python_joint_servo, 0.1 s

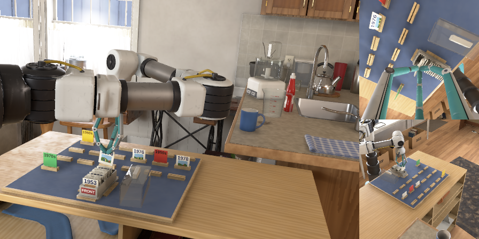R joints 96 108 -90 116 -86 89 54, 312 -477 119, 9 8 -99, -70 72 0, 0, tips 0 -7 199, 4 4 199, -4 4 199. Torso joints 375. Base. Camera -772 -22 561, 80 -54 -27, -54 -84 8
arm.servo_j([1.671, 1.886, -1.562, 2.026, -1.493, 1.549, 0.942])
arm.gripper.move(0.000)
arm.move_thumb(0.000, -0.007, 0.199)
arm.move_index(0.004, 0.004, 0.199)
arm.move_middle(-0.004, 0.004, 0.199)
torso.move(0.375)
base.move(0.000, 0.000, 0.000)

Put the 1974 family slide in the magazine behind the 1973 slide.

arm.servo_j([1.659, 1.897, -1.579, 2.037, -1.497, 1.527, 0.940])
arm.gripper.move(0.008)
arm.move_thumb(0.000, 0.006, 0.194)
arm.move_index(-0.010, -0.006, 0.192)
arm.move_middle(0.011, -0.006, 0.191)
